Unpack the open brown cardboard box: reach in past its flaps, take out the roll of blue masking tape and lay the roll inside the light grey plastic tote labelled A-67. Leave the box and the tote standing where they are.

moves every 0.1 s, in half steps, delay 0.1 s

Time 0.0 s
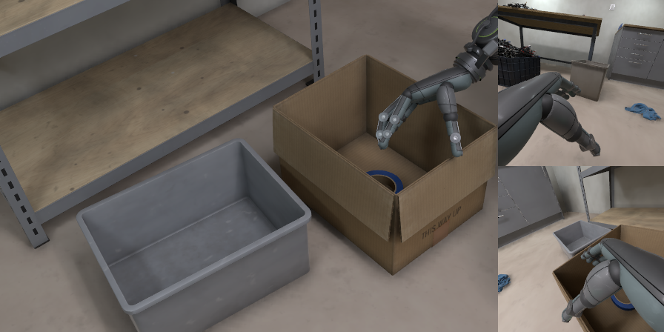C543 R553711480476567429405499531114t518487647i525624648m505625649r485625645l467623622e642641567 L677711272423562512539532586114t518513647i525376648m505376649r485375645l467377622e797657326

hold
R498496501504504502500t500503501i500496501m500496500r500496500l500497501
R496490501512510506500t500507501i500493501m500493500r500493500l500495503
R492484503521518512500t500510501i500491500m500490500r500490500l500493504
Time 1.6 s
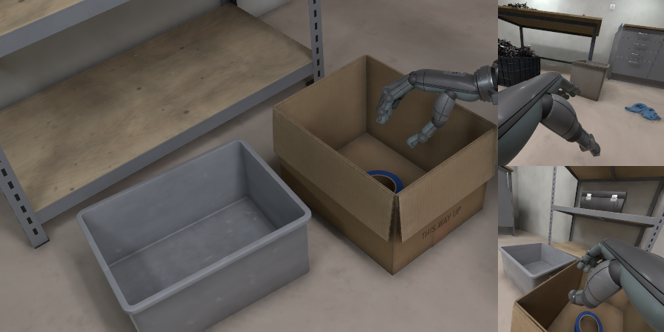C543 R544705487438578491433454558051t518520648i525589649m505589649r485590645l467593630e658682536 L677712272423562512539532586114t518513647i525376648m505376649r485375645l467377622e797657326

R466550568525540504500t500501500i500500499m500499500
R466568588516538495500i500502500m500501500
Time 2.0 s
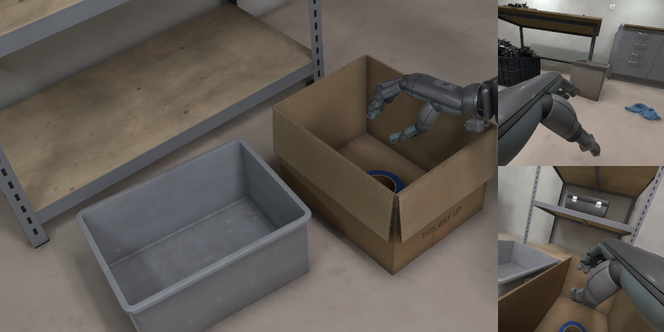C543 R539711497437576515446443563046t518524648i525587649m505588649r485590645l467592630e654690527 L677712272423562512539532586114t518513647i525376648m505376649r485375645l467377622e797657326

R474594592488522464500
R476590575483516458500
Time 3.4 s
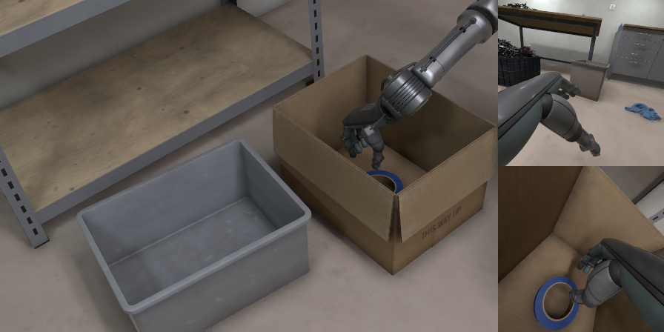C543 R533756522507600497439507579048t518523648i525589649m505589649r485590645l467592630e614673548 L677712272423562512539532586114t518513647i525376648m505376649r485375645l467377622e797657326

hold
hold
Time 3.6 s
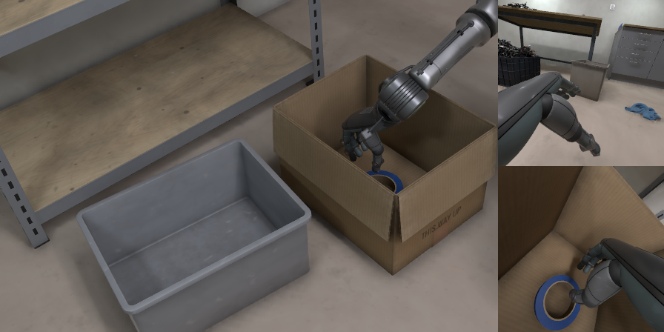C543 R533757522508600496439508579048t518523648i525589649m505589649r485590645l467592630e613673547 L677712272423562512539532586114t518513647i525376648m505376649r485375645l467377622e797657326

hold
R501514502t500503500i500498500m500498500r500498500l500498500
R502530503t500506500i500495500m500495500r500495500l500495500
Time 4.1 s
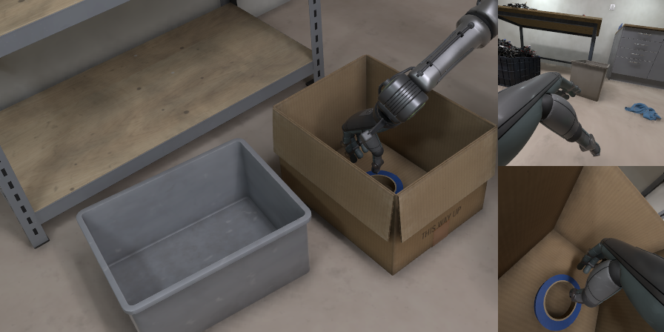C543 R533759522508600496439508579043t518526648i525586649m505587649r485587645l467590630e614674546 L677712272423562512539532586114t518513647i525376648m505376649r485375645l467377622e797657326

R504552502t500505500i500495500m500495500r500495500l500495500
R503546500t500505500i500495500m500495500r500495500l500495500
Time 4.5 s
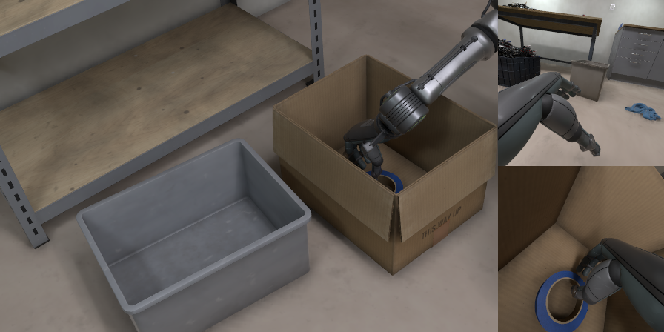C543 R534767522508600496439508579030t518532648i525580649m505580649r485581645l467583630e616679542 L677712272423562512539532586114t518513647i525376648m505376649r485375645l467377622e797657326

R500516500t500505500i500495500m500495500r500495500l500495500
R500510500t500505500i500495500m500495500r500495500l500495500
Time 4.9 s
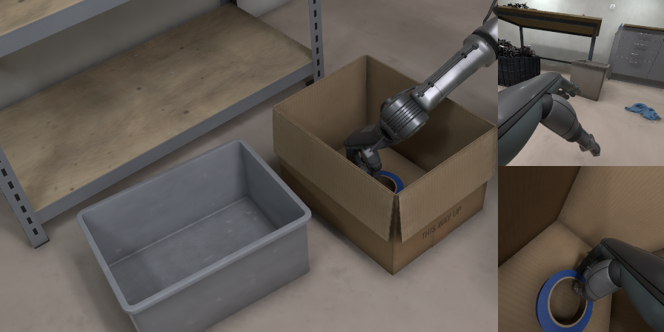C543 R533771522507600496439508579018t518538648i525574649m505574649r485574645l467576630e617682540 L677712272423562512539532586114t518513647i525376648m505376649r485375645l467377622e797657326

Rt499501500i500499500m500495500r500495500l500495500
Rm500495500r500495500l500495500
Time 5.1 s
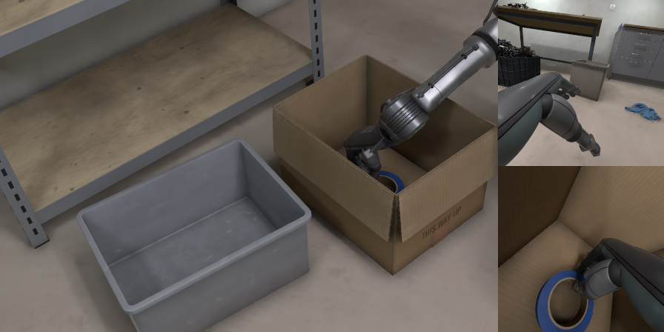C543 R533771522507600496439508579013t518540649i525572650m505571649r485571645l467573630e617682540 L677712272423562512539532586114t518513647i525376648m505376649r485375645l467377622e797657326

Rm500495500r500495500l500495500
Rt501511497i500493498m500499499r500496500
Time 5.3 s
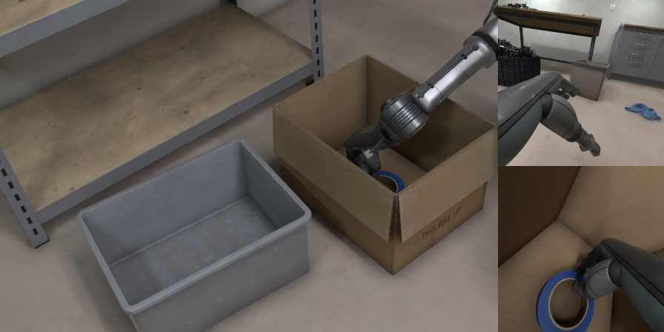C543 R533771522507600496439508579013t518539649i525572650m505568649r485568645l467570630e617682540 L677712272423562512539532586114t518513647i525376648m505376649r485375645l467377622e797657326

Rt503527490i499485495m500496497
Rt505540482i499479492m500492495
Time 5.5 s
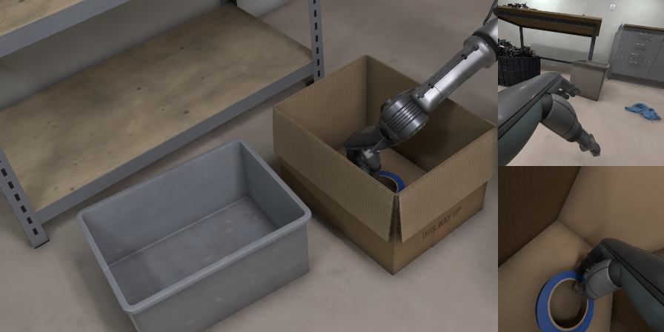C543 R533771522507600496439508579012t518539649i525571649m505567650r485565645l467567630e617682539 L677712272423562512539532586114t518513647i525376648m505376649r485375645l467377622e797657326

Rt505541481i499477491m501489495
Rt505539481
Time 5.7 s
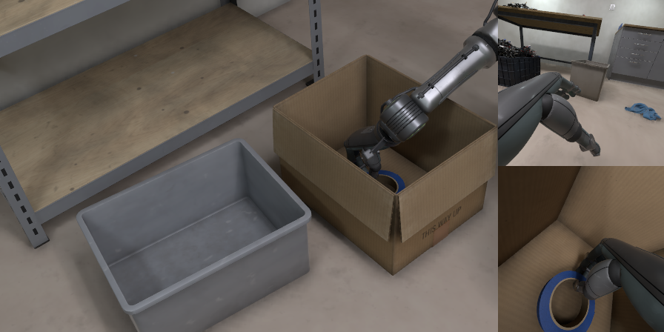C543 R533771522507600496439508579009t518543648i525570649m504569649r485564645l467567630e617682539 L677712272423562512539532586114t518513647i525376648m505376649r485375645l467377622e797657326

R500496500i497477490m501488494
R500476497r501494497
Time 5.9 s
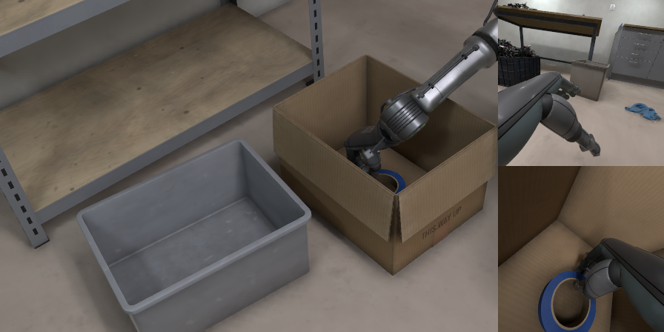C543 R533771523507600496439507579008t518543648i528570650m505569649r485564645l467567630e617682539 L677712272423562512539532586114t518513647i525376648m505376649r485375645l467377622e797657326

R500448497501500502500t505538482i497477490
R500410497508498511500
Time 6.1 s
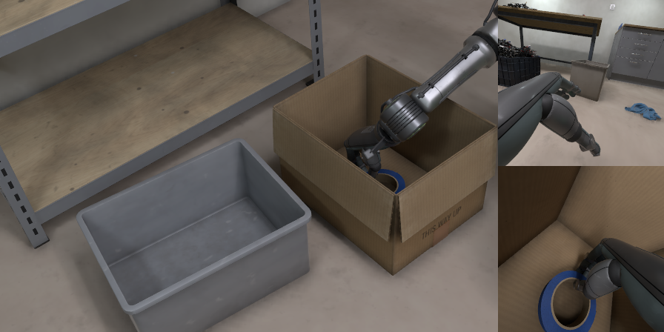C543 R533771522507600496439508579008t518544648i524571650m505569649r485563644l467567630e617682540 L677712272423562512539532586114t518513647i525376648m505376649r485375645l467377622e797657326

R500384497514494522500i501475489r500499500
R498376494520490533500
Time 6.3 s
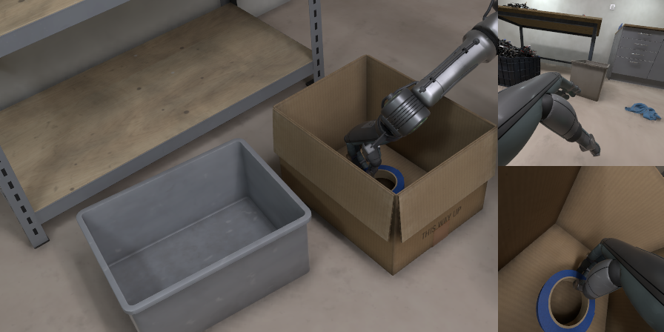C543 R533765522506600497439506579008t518544648i523571650m505568649r486561643l467567630e617679542 L677712272423562512539532586114t518513647i525376648m505376649r485375645l467377622e797657326

R495376494522488539500
R493382490522488543500
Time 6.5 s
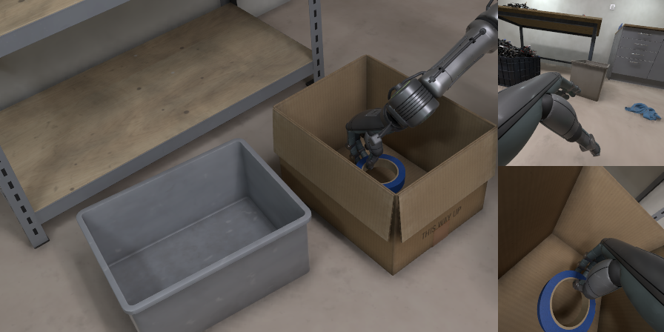C543 R533756522498600502437497578008t519543648i529569649m505569649r485562644l467567630e619676546 L677712272423562512539532586114t518513647i525376648m505376649r485375645l467377622e797657326

R490382490524486545500
R490382490524486545500
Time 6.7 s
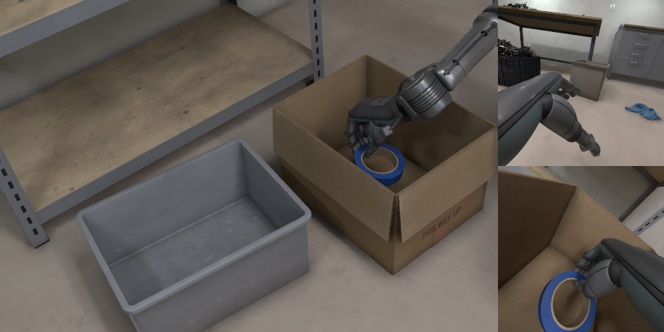C543 R532746522487599508436486575008t519543648i530569649m505569649r485563644l467567630e622674548 L677712272423562512539532586114t518513647i525376648m505376649r485375645l467377622e797657326

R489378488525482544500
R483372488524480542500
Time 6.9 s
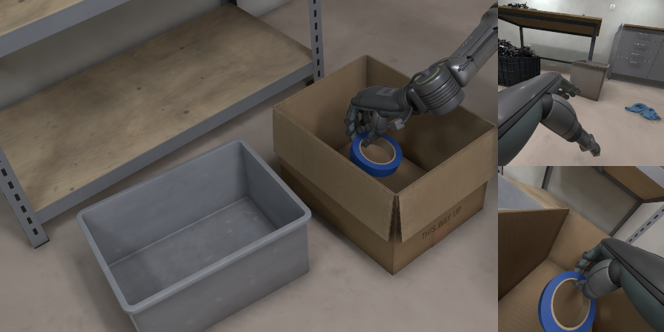C543 R531737521475596513435473571008t518543648i530569649m505569649r485563644l467567630e625673549 L677712272423562512539532586114t518513647i525376648m505376649r485375645l467377622e797657326

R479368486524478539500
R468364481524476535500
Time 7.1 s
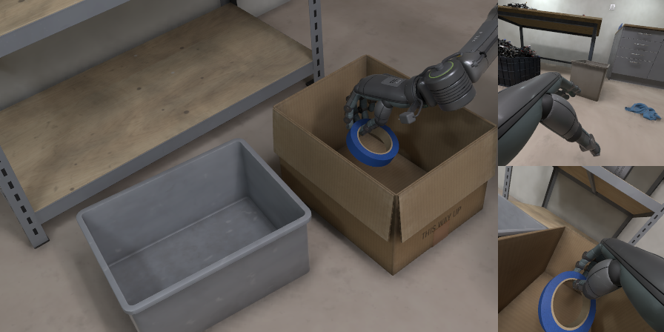C543 R529727521464591518436461566008t518543648i530569649m505569649r485563644l467567630e628671551 L677712272423562512539532586114t518513647i525376648m505376649r485375645l467377622e797657326

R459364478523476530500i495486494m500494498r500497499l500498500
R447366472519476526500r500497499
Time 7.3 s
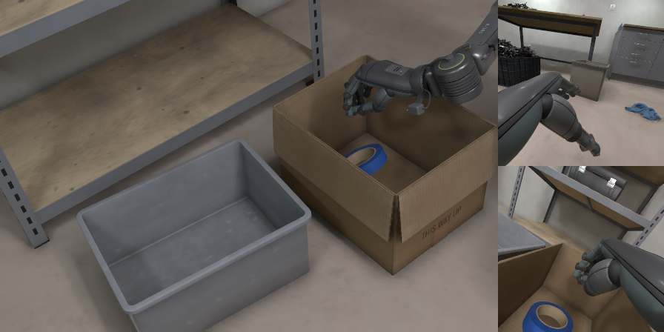C543 R527717520454586521436451559000t517559643i529562647m505563646r486561644l467567630e628668553 L677712272423562512539532586114t518513647i525376648m505376649r485375645l467377622e797657326

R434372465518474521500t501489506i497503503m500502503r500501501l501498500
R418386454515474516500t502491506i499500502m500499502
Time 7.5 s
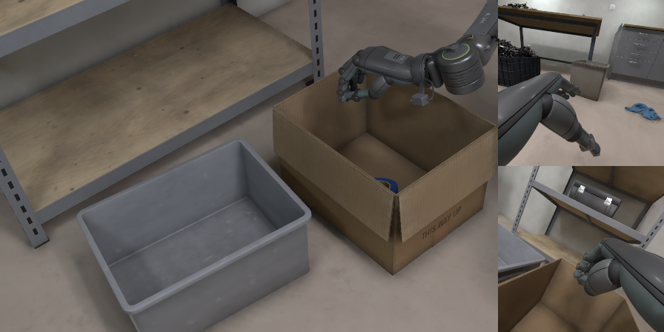C543 R523706518446581523436443552000t516559642i526563647m505564647r486559643l467565630e624663556 L677712272423562512539532586114t518513647i525376648m505376649r485375645l467377622e797657326

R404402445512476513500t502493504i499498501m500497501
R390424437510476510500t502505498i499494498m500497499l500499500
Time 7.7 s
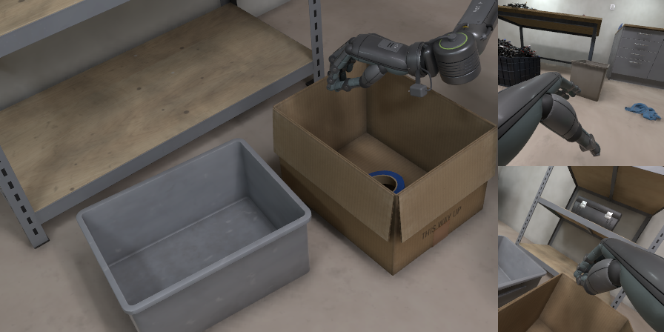C543 R517696515441578522436438545000t516553647i526565650m505564649r486560644l467564630e617658559 L677712272423562512539532586114t518513647i525376648m505376649r485375645l467377622e797657326

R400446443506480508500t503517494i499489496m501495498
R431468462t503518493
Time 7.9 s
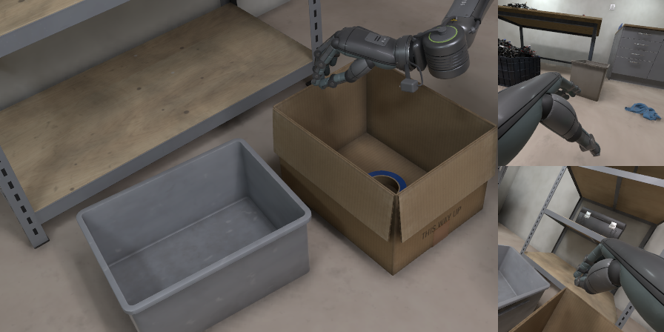C543 R509690510438575521435435539000t517551647i525563650m505562649r486561644l468564630e608655559 L677712272423562512539532586114t518513647i525376648m505376649r485375645l467377622e797657326

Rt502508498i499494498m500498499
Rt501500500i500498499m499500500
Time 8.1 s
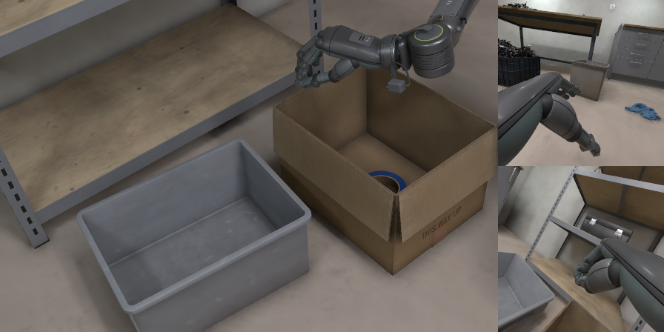C543 R501686506436574519434434535000t517554647i525564650m505562649r486561644l467563630e602654557 L677712272423563512539532586114t518513647i525376648m505376649r485375645l467377622e797657326

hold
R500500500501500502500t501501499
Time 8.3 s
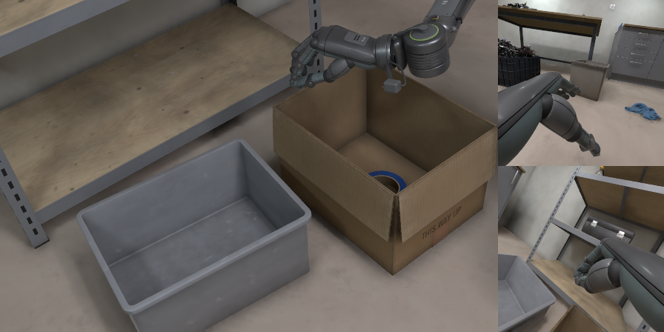C543 R500686505435574518434433535000t517553647i525564650m505562649r486561644l467563630e601654557 L677712272423563512539532586114t518513647i525376648m505376649r485375645l467377622e797657326

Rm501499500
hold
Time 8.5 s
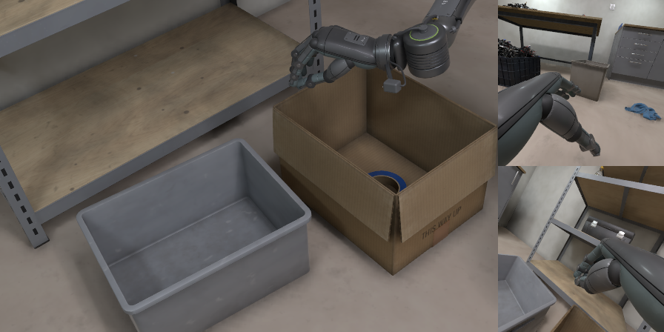C543 R500686505435574518434433534000t517552647i526564649m504562649r486561644l467563630e601654557 L677712272423562512539532586114t518513647i525376648m505376649r485375645l467377622e797657326

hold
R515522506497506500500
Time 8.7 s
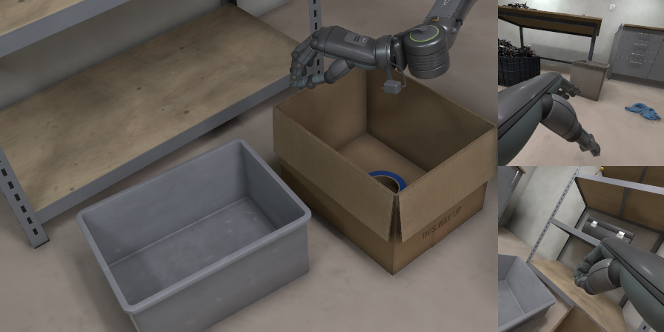C543 R500686505435573518434433534000t517552647i526564649m505562649r486561644l467563630e602655557 L677712272423562512539532586114t518513647i525376648m505376649r485375645l467377622e797657326

R532546513494512499500t500498500i500502500m500504500r499504501l499504501
R552580523490518500500t500485501i501513501m499513501r500510500l498513501
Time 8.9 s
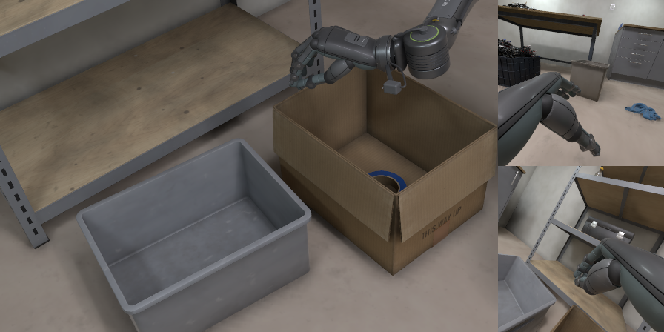C543 R500686505435573519434433535000t517551647i526564649m505562649r486561644l467563630e602656556 L677712272423562512539532586114t518513647i525376648m505376649r485375645l467377622e797657326

R566600528486522498500t500473501i500519501m500518501r500524501l499521500
R574614529485526496500t500475501i499522500m500520500r500518500l501518500
